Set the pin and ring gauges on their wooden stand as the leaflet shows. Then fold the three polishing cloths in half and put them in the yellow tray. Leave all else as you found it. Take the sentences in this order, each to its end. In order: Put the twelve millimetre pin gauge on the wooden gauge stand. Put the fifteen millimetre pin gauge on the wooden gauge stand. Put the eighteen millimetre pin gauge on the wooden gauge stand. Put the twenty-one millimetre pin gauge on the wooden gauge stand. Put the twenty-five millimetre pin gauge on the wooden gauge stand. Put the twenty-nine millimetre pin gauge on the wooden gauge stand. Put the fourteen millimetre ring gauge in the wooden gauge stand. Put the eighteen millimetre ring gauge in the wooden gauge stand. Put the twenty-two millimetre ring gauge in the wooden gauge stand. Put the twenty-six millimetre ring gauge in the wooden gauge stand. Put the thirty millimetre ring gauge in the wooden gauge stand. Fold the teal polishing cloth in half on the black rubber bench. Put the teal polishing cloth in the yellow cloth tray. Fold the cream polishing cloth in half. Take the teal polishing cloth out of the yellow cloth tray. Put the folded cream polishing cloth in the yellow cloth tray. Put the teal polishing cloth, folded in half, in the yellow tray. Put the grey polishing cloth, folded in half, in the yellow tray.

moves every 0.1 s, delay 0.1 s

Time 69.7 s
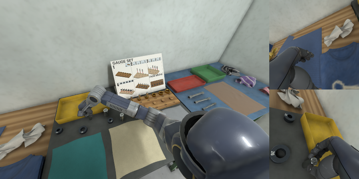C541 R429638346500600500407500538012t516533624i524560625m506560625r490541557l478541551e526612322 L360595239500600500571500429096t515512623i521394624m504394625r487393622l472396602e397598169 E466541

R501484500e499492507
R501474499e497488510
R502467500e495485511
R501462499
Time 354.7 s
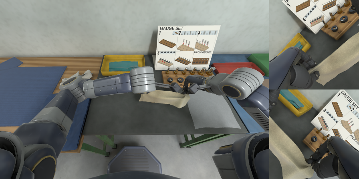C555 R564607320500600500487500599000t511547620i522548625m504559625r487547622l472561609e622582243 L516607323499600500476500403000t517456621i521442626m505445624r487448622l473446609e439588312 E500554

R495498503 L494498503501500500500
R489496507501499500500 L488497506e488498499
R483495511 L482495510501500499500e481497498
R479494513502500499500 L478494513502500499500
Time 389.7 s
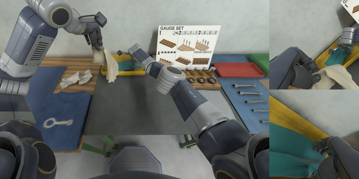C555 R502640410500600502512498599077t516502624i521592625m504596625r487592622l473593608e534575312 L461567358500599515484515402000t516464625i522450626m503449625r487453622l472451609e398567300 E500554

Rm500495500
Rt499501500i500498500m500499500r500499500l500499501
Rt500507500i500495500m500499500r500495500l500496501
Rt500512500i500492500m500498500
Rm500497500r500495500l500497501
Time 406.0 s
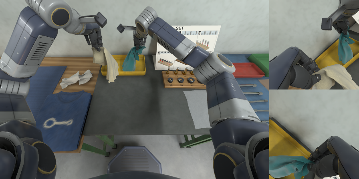C555 R506589393500599512488488599000t515536625i523550626m503551627r488547622l472549610e569563314 L461567358500599515484515402000t516464625i522450626m503449625r487453622l472451609e398567299 E500554

R511472489502500500500
R511475487
R511480483
R511486479
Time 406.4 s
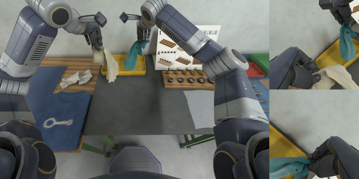C555 R511577389500599515488485598000t515536625i523550626m503551627r488547622l472549610e575558313 L461567358500599515484515402000t516464625i522450626m503449625r487453622l472451609e398567300 E500554

R512493475499500500500e517498494
R513497472e519501493
R513500470498500500500e519503492
R512501469
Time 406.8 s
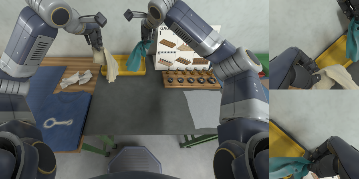C555 R515573378500599514488486598000t515536625i523550626m503551627r488546622l472549610e582557310 L461567358500599515484515402000t516464625i522450626m503449625r487453622l472451609e398567299 E500554

R512502468498500500500
R511502468498500500500
R510502468498500500500
R508503468498500500500e513502492
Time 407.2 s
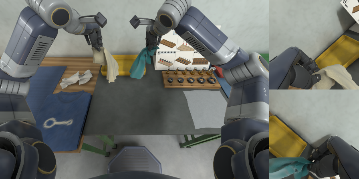C555 R520574365500599512488488599000t515536625i523550626m503551627r488547622l472549610e590560306 L461567358500599515484515402000t516464625i522450626m503449625r487453622l472451609e398567300 E500554

R504503468498500500500e509501494
R501504468498500500500e506503496
R499504468498500500500e505502497
R497504467498499500500
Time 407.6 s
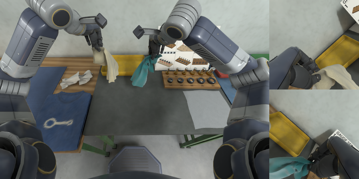C555 R522576351500600510489490599000t515536625i523550626m503551627r488547622l472549610e594561303 L461568358500599515484515402000t516464625i522450626m503449625r487453622l472451609e397567300 E500554

R495504467498499499500e500496500
R494505467498500499500e503486499
R495505469498500500500e504478496
R496504472498500500500e506477495
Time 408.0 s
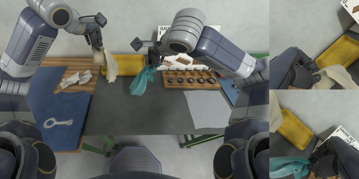C555 R520578337500600508488492599000t515536625i523550626m503551627r488547622l472549610e596559302 L461568358500599515484515402000t516464625i522450626m503449625r487453622l472451609e398567300 E500554

R497503477498500500500e503480496
R497502483e503482496
R498501491e502488497
hold
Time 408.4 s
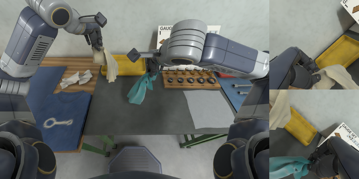C555 R518580327500600506488494599000t515536625i523550626m503551627r488547622l472549610e598549300 L461567358500599515484515402000t516464625i522450626m503449625r487453622l472451609e398567300 E500554

hold
hold
hold
hold
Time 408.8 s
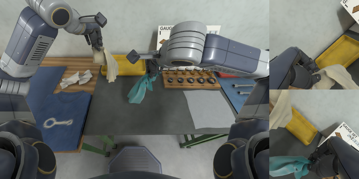C555 R518580327500600505488495599000t515536625i523550626m503551627r488547622l472549610e598548300 L461567358500599515484515402000t516464625i522450626m503449625r487453622l472451609e398567300 E500554

hold
hold
hold
R500500499
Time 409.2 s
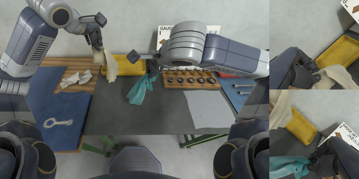C555 R518580327500600505488495599000t515536625i523550626m503551627r488547622l472549610e598548300 L461567358500599515484515402000t516464625i522450626m503449625r487453622l472451609e398567300 E500554

hold
hold
R500499499
hold
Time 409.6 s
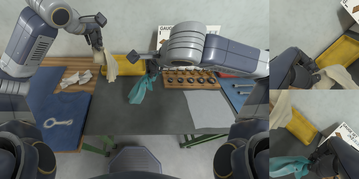C555 R518580327500600505488495599000t515536625i523550626m503551627r488547622l472549610e598548300 L461567358500599515484515402000t516464625i522450626m503449625r487453622l472451609e398567300 E500554

hold
hold
hold
hold
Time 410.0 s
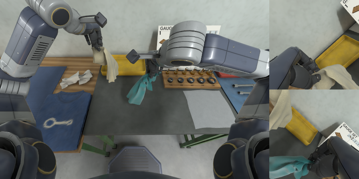C555 R518580327500600505488495599000t515536625i523550626m503551627r488547622l472549610e598548300 L461567358500599515484515402000t516464625i522450626m503449625r487453622l472451609e398567300 E500554

hold
hold
hold
hold
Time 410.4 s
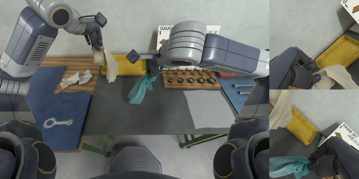C555 R518580327500600505488495599000t515536625i523550626m503551627r488547622l472549610e598548300 L461567358500599515484515402000t516464625i522450626m503449625r487453622l472451609e398567300 E500554

hold
hold
hold
hold
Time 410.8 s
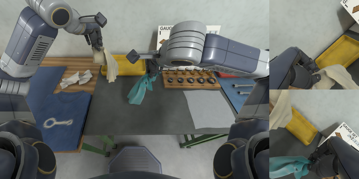C555 R518580327500600505488495599000t515536625i523550626m503551627r488547622l472549610e598548300 L461567358500599515484515402000t516464625i522450626m503449625r487453622l472451609e398567300 E500554

hold
hold
hold
hold
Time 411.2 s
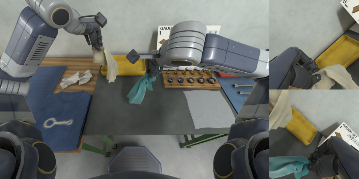C555 R518580327500600505488495599000t515536625i523550626m503551627r488547622l472549610e598548300 L461567358500599515484515402000t516464625i522450626m503449625r487453622l472451609e398567300 E500554

hold
hold
hold
R501506498499501500500
R502514497
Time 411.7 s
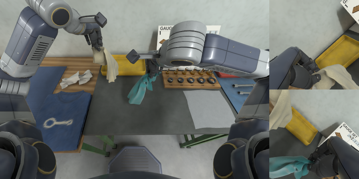C555 R518580327500600505488495599000t515536625i523550626m503551627r488547622l472549610e598548300 L461567358500599515484515402000t516464625i522450626m503449625r487453622l472451609e398567300 E500554

R503522496499502500500
R504527496498503500500
R506530495498503500500e505515497
R508531495498503500500e507516495
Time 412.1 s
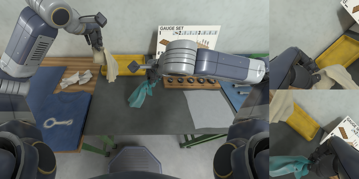C555 R519591325500600502492498600000t515536625i523550626m503551627r488547622l472549610e599553300 L461567358500599515484515402000t516464625i522450626m503449625r487453622l472451609e398567300 E500554

R510531495498503501500e511516492
R514530495
R518528495
R520527495
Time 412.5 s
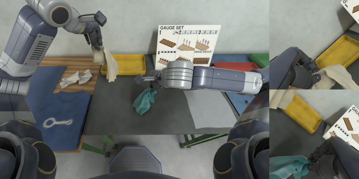C555 R524604323499600500495500600000t515536625i523550626m503551627r488547622l472549610e604559296 L461567358500599515484515402000t516464625i522450626m503449625r487453622l472451609e398566300 E500554

R522527495e520513474
R522527495e519512472
R522526495e519511470
R523526495
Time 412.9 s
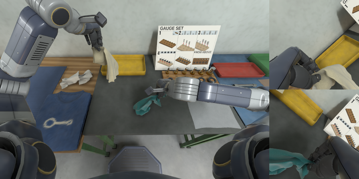C555 R534617322499600500495500600000t515536625i523550626m503551627r488546622l472549610e612567284 L461567358500599515484515402000t516464625i522450626m503449625r487453622l472451609e398567300 E500554

R523526495
R524525495
R525523495e514503465
R526522494e511499466
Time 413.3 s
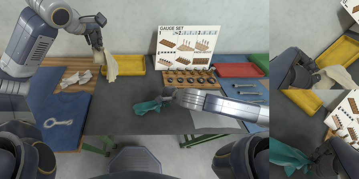C555 R544628320499600500495500600000t515536625i523550626m503551627r488547622l472549610e620572269 L461567358500599515484515402000t516464625i522450626m503449625r487453622l472451609e397567300 E500554

R525520495e510499467
R524517496e507497471
R519514496
R514510496t502524491r499501500
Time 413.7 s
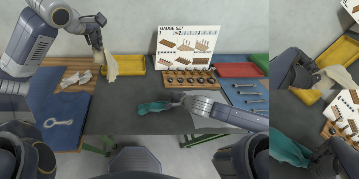C555 R555637318500600500495500600000t515536625i523550626m503551627r488547622l472549610e624571254 L461567358500599515484515402000t516464625i522450626m503449625r487453622l472451609e397567300 E500554

R507505498t501515494i498495498m501498498r499507501l499506501
Rt500499498i499510501m500511499r499516501l498515501
Rt500487499i499519500m500519499r499522500l499522500
Rt500483500i499521499r501516500l501520499
